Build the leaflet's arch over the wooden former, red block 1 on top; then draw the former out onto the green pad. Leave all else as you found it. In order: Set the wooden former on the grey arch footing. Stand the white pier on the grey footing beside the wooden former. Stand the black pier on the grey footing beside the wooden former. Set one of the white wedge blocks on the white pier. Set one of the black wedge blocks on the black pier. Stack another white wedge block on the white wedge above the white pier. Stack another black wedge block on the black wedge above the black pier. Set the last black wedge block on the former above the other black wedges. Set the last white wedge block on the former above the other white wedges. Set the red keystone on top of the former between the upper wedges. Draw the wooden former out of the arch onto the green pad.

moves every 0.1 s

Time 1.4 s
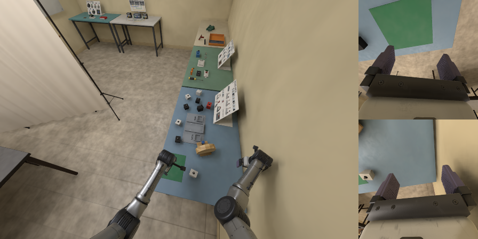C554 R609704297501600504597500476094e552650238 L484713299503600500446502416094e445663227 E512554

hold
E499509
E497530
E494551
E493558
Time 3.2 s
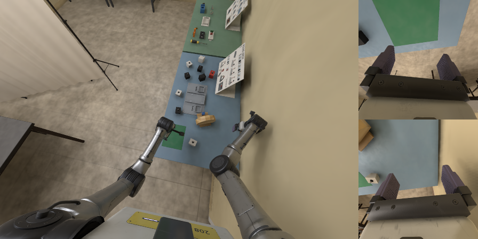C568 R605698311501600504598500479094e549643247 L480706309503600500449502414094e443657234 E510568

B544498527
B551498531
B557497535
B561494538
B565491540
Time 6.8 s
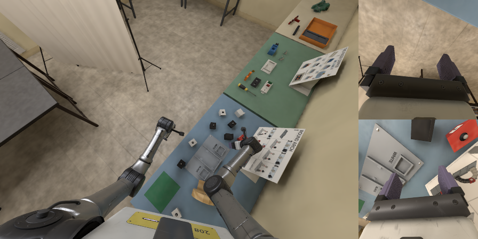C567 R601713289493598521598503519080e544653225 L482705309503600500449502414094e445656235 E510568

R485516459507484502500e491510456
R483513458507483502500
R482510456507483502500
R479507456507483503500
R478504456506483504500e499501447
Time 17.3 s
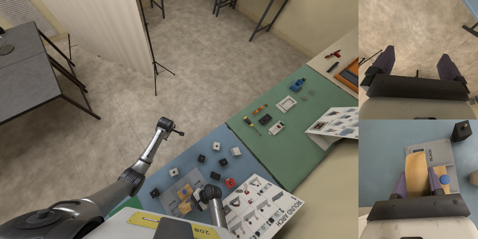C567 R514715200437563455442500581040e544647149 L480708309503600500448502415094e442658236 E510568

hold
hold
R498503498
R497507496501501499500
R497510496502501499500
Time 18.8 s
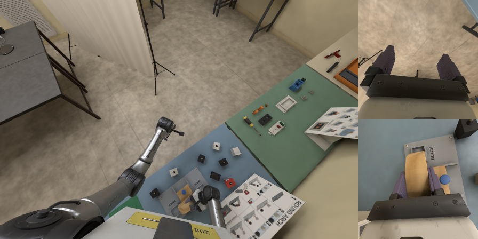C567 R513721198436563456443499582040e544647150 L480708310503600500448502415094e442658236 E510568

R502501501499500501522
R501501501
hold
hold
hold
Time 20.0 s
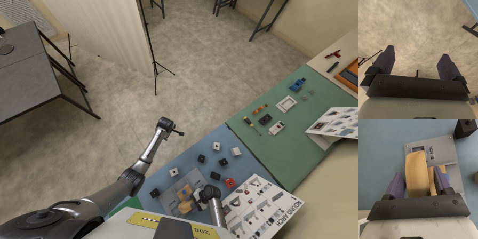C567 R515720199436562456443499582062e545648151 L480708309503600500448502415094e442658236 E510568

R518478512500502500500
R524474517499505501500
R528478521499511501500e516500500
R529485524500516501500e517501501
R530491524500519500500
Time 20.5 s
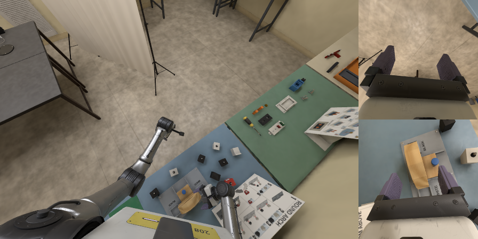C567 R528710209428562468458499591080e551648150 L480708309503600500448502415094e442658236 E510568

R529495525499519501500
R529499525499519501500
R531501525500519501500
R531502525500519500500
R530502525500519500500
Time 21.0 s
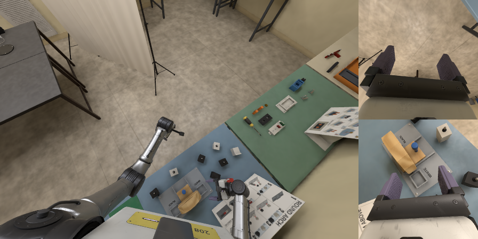C567 R544709222421561493492500600080e552650155 L480708309503600500448502415094e442658236 E510568

R530503525500519500500
R531505524500519501500
R531506525500519501500
R531505525500519500500
R531505525500519500500
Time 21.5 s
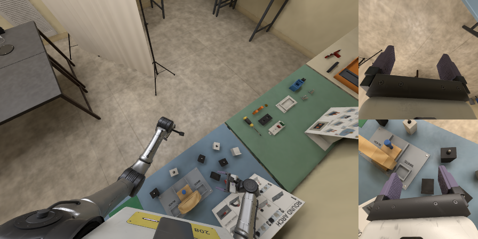C567 R560712235423560521526500596080e553653162 L480708309503600500448502415094e442658236 E510568

R532505524501519500500
R532506524501519500500
R532506525500519500500
R532505525500519500500
R532505524500519500500
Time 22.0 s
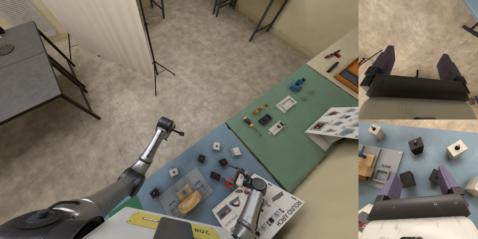C567 R578714248434559547558500582080e555656171 L480708309503600500448502415094e442658236 E510568

R532506524500519500500
R532506524501519500500
R533506525501519500500
R532507524500519500500
R532507524500519500500
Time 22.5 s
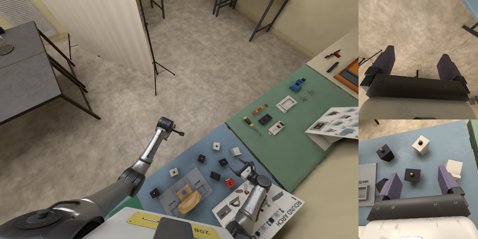C567 R593718260451558565580500560080e557659182 L480708309503600500448502415094e442658236 E510568

R532508524500519500500
R531510525500519500500
R529512525501519500500
R524514524501517500500
R518515521500514499500
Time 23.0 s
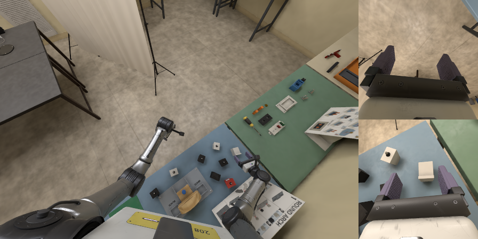C567 R608723272474556578595501531080e560660195 L480708309503600500448502415094e442658236 E510568

R511514515499509499500
R504510508
R500506503
hold
hold
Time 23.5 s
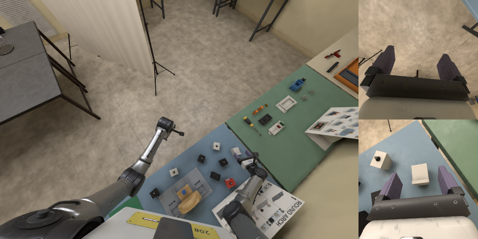C567 R611728277481557580597500523080e562659201 L480708309503600500448502415094e442658236 E510568

hold
R499512506500500500485
R497525512
R496530517
R497528515
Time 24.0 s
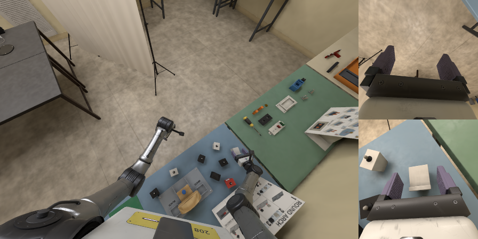C567 R610738282481557580597500523071e567658208 L480708309503600500448502415094e442658236 E510568

R498521511
R498513507499500499460
R499506503499500500460
R499502501500500500460
R501499500500500500460
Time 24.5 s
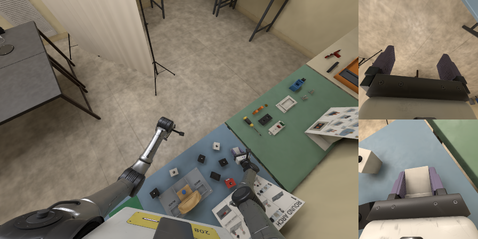C567 R609742285481557580597500523045e573656216 L480708309503600500448502415094e442658236 E510568

R500499500500500500490
R500500500500500500490
R500500500500500500490
hold
hold
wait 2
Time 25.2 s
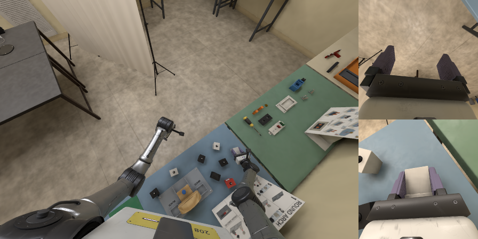C567 R609742285481557580597500523045e573656216 L480708309503600500448502415094e442658236 E510568

R500492500
R500482499500498500500
R495473496500492500500
R490467492500486500500
R486467488500482500500
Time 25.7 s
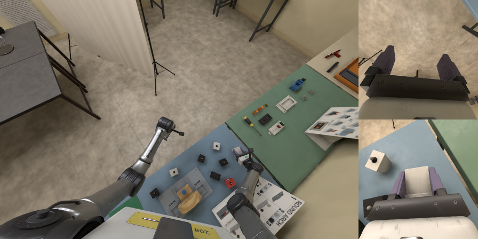C567 R607732283473558577594500533045e566658207 L480708309503600500448502415094e442658236 E510568

R481471484501480500500
R478476481501480501500
R476480479501480501500
R474484477500480501500
R473488475500480501500
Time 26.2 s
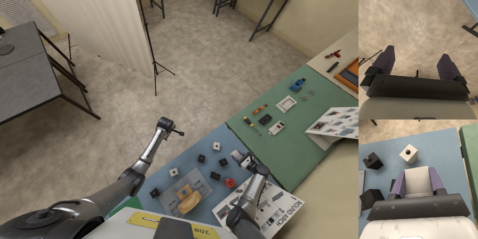C567 R596720273448558563577500564045e564659194 L480708309503600500448502415094e442658236 E510568

R472491474500480501500e496499482
R472493473501480500500
R471495473501480500500
R471497472500480501500
R472498473500480501500
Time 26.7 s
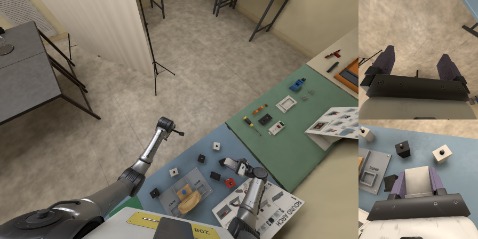C567 R581716259429558541550500587045e562659184 L480708309503600500448502415094e442658236 E510568

R473499473500480500500
R473500473500481500500
R472501472500481500500
R472502472500480501500
R473502472500480501500
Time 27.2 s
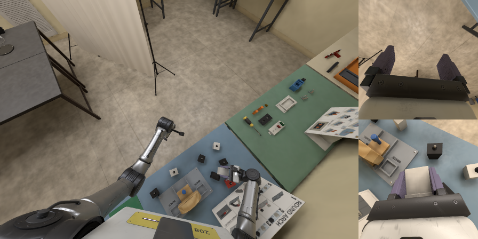C567 R566717245419558514517500599045e562657176 L480708309503600500448502415094e442658236 E510568

R474502472500481500500
R473503472500481500500
R473504472500480500500
R474506473500480500500
R475509473500481500500
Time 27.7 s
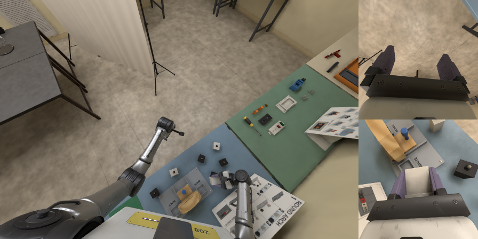C567 R552719230420558485481500598045e562655169 L480708309503600500448502415094e442658236 E510568

R476513474499481500500
R477516475499481500500
R478519477500481500500
R481521480500483500500
R483520484500486500500
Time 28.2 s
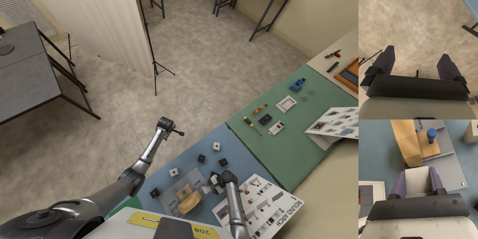C567 R541727218428557461452500588045e562655170 L480708309503600500448502415094e442658236 E510568

R488516490500492500500
R492510494
R497505497500499500500
hold
hold
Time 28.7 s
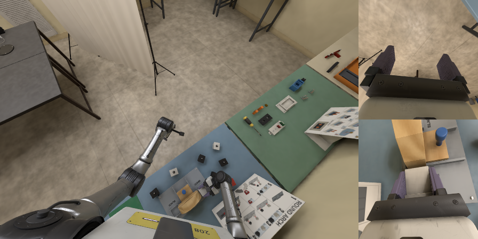C567 R536733214433557453443500582045e561656172 L480708309503600500448502415094e442658236 E510568

hold
R499503499501501499500
R499507498
R498509498
R499509499
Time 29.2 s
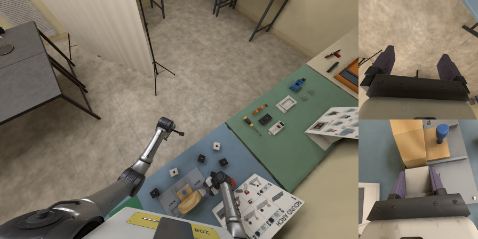C567 R536735213433558454443500582045e560656172 L480708309503600500448502415094e442658236 E510568

R499507500
R500505500
R500504501
R500504501
hold
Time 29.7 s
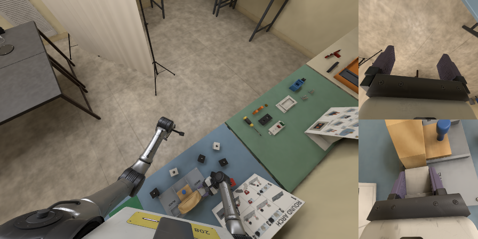C567 R535738213433558454443500582045e560657174 L480708309503600500448502415094e442658236 E510568

hold
hold
R500503500
R500505500
R500505500
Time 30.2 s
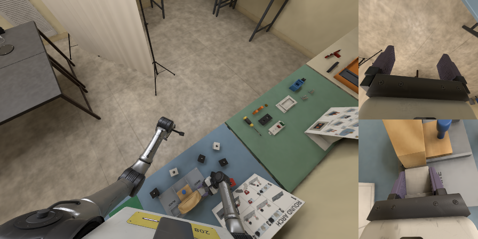C567 R535739213433558454443500582045e560657175 L480708309503600500448502415094e442658236 E510568

R500503500500500500517
hold
hold
hold
hold
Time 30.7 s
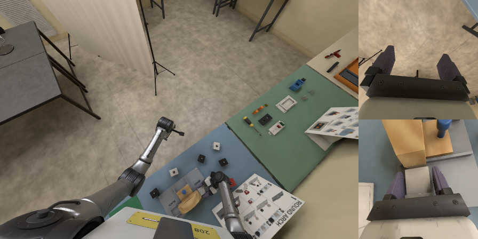C567 R535740213433558454443500582062e560657176 L480708309503600500448502415094e442658236 E510568

hold
hold
hold
R504495502500500500518 L495501495498499497500
R509489505 L490502489496497493500
R514481509 L486503484494495490500
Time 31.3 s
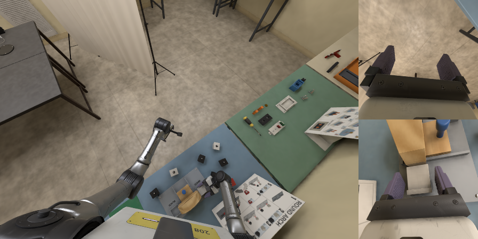C567 R538737215433558454443500582071e561657175 L477708307509600497450502413094e440659234 E510568

R517476513 L484504481493494487500
R518473517502502497500 L482504480492494485500
R514473519504504494500 L481504479492494485500
R505478519505506492500 L482503479492494485500
R498483521506508490500 L482503480493493485500
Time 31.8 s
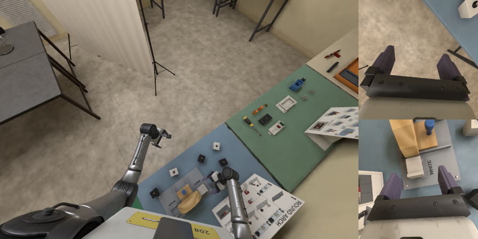C567 R544724224436567462449500586080e564655171 L468710296536592486461501408094e434660224 E510568

R489490520506509488500e482500491 L482503481494493485500
R483495519506509488500 L481503480494494485500
R479499517506509489500 L481503480494494485500
R481501514506508490500 L482503481494494484500
R485502510504506492500 L482503480495494484500
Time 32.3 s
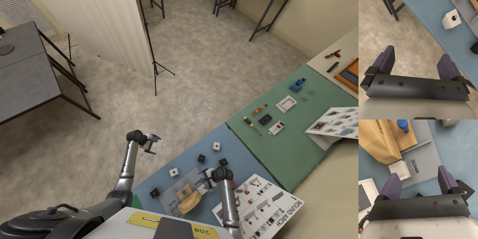C567 R535723233446582479463500593080e554655167 L458711286562576483472501404094e430660214 E510568

R490502506502503495500 L482502481495494484500
R495501503501501497500 L483502482496494485500
L485502484497495486500
L488501487497496490500
L492501492498498494500
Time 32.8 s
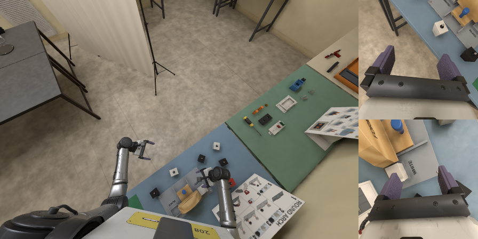C567 R533723234449584481464500593080e551655167 L451712278579560485481500402094e427659208 E510568

L496500497499499497500
hold
hold
hold
B500499497
B503497487
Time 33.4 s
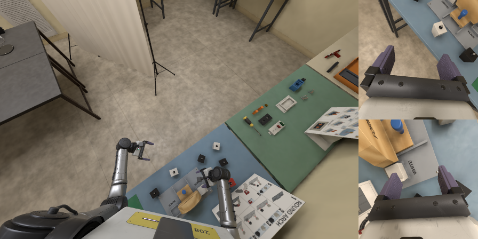C567 R534723234449584481464500593080e551655167 L450712277581557485482500402094e426659208 E510568

B508493472
L501500502 B512489457
B515485445
B518483436
B522483429
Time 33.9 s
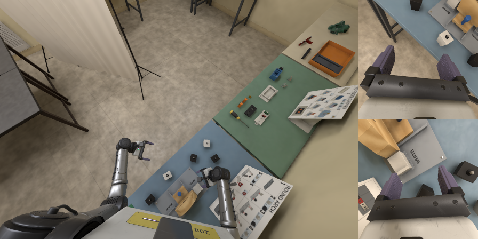C568 R539722238449584482466500594080e555655171 L455712283580557484480500402094e431659214 E510568

B524484425
B525484424
B524486427
B523488433
B520491442
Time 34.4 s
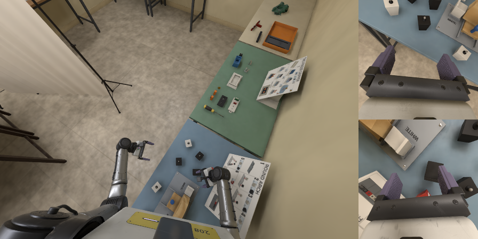C568 R536721231449584482466500594080e552653163 L453710275580557484480500402094e428657206 E510568

B517494453
B512497466
B507498480
hold
hold
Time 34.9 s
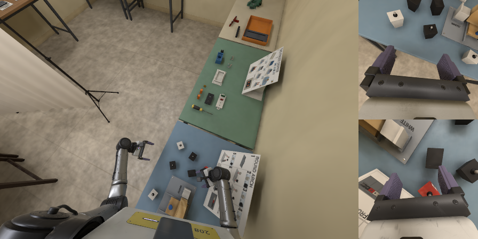C569 R536725231449584480463500593080e555657164 L452714272581557486483500401094e429661203 E510568

hold
hold
hold
R497496504501503499500
R492492510501506497500
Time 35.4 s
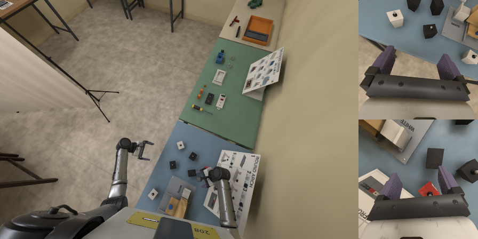C569 R536725231450584480463500593080e554657163 L452714272581557486483500401094e429661203 E510568

R486489516501510494500
R482491520502512493500
R482502516502512493500
R486513510501511494500
R491515504501507496500
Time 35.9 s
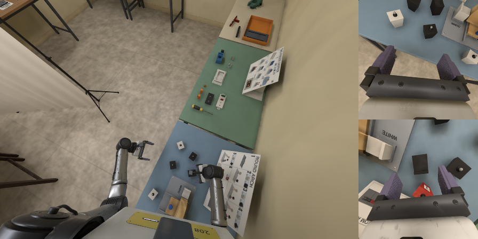C569 R528724239457590492483500599080e544657165 L451714272581557486483500401094e429661203 E510568

R496511502501503498500
R499506500
hold
hold
R496516499500500500485
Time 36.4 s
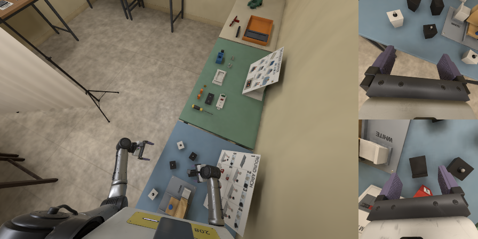C569 R527727239458591494486500599080e542657165 L451714272581557486483500401094e429661203 E510568

R492532498
R489539498
R491535499
R494527499
R497517499500500500460
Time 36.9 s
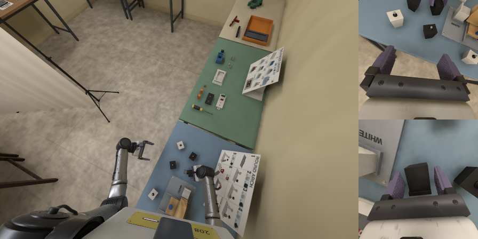C569 R522744238458591494486500599065e541659172 L451714272581557486483500401094e429661203 E510568

R498507500500500500460
R500501500500500499460
R500499500500500499460
R500499500500500500490
R500499500500500500490
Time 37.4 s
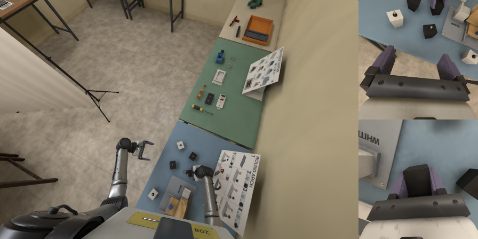C569 R522746238459591494486500599045e541659173 L451714272581557486483500401094e429661203 E510568

R500500500500500500490
hold
hold
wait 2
R500492500
R500484500
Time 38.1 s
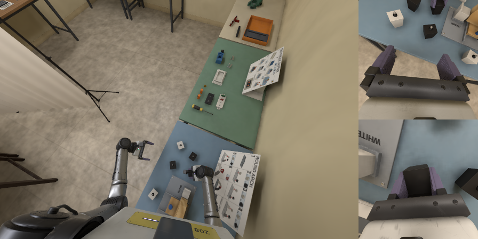C569 R522743238459591494486500599045e540659172 L451714272581557486483500401094e429661203 E510568

R499474498500501500500
R498466496500503500500
R496459493500505500500
R495456491500506501500
R494456490500506501500
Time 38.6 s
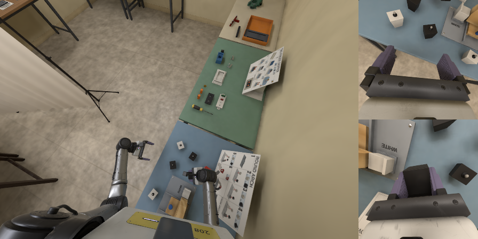C569 R521726236458591497492500600045e536655161 L451714272581557486483500401094e429661203 E510568

R494459489500506500500
R494465490499505500500
R495471492499504500500e493491485
R497480495500502500500
R498488497500501500500
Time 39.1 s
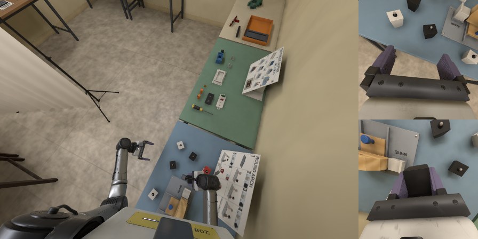C569 R518709231458591500500500600045e531649152 L452714272581557486483500401094e429661203 E510568

R498495498500501501500
R499498500
hold
hold
hold
Re509502499
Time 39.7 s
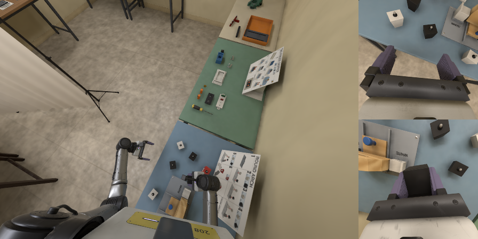C569 R518708231457590500501500600045e531649151 L451714272581557486483500401094e429661203 E510568

Re516503498
hold
hold
hold
hold
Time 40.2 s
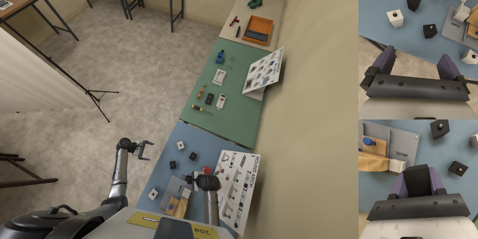C569 R518708231457590500501500600045e535650151 L451714272581557486483500401094e429661203 E510568

hold
B499500498
B499500492
B498501483
B497501474
B495501466
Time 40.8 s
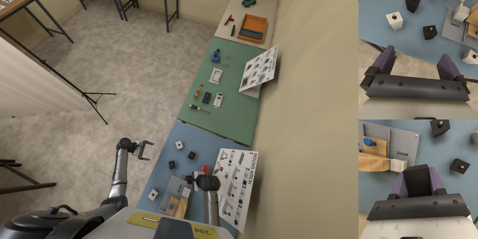C569 R518708230457590501502500600045e534650150 L452714273581557486482500402094e429661203 E510568

R501500499 B494501458
B493501451
B492501445
B490501439
B489501433
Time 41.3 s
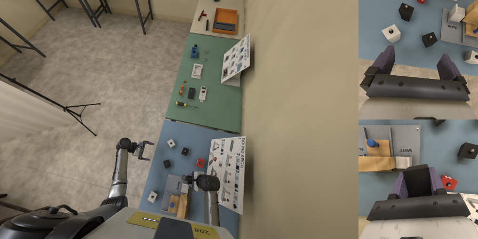C568 R518708232457590501503500600045e531649150 L452714275581557485481500402094e428661207 E510568

B488501428
B488500423
B487498419
B487498417
B486498416
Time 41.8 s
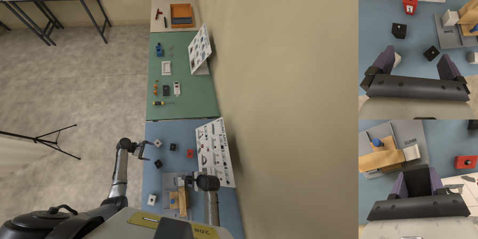C568 R517704233458590503506500600045e529646152 L453710278580557482478500402094e427658209 E510568

B486496415
B486495414
B487495414
B487494415
B488493418
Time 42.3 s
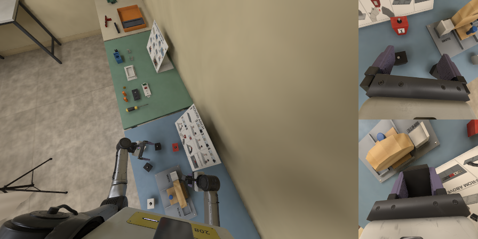C569 R519706229457590502504500600045e534648148 L454713273580557484480500402094e430660204 E510568

B489493422
B490493426
B492493430
B493493435
B494493440
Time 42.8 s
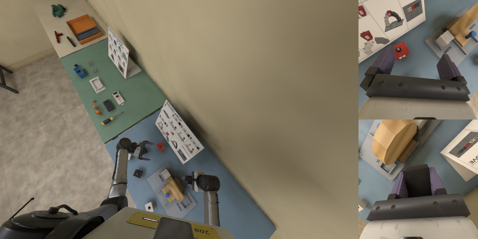C568 R517708233457590502505500600045e530650152 L452714277580557483480500402094e427662208 E510568

B495494447
B495495454
B496496462
B498496470
B499497478
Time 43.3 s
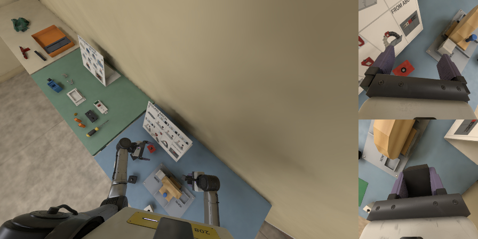C568 R519705233457590501502500600045e534647153 L453712275581557485482500402094e429659206 E510568

B499498486
hold
hold
hold
hold
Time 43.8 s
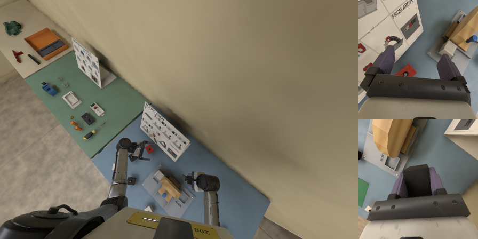C568 R517708234457590501503500600045e532650153 L451715277581557485482500402094e428662207 E510568

hold
R499503493500503500500
R497508485500507500500
R495513474500512500500
R495517468500516500500e492478470
